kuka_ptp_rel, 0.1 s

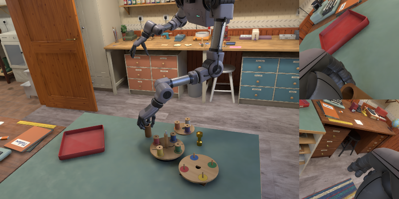R joints -33 53 139 18 -62 43, 350 -360 276, 0 0 -100, 100 0 0, 96, tips 15 -12 123, 26 105 124, 5 106 125, -16 106 122, -40 102 103. L joints 5 5 83 12 -52 -12, 505 288 70, 0 0 -100, -99 15 0, 28, tips 15 -25 124, 22 -68 125, 5 -68 125, -12 -42 56, -28 -39 51. Torso joints 631. Base. Camera 747 1323 763, -22 -86 -45, -95 29 -9

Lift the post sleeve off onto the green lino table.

R: PTP_REL {A1 -0.07, A2 0.07, A3 0.01, A4 -0.03, A5 0.05, A6 0.08}
L: PTP_REL {A1 0.00, A2 -0.07, A3 -0.25, A4 -0.04, A5 0.23, A6 -0.05}
L: GRIP(13.3)
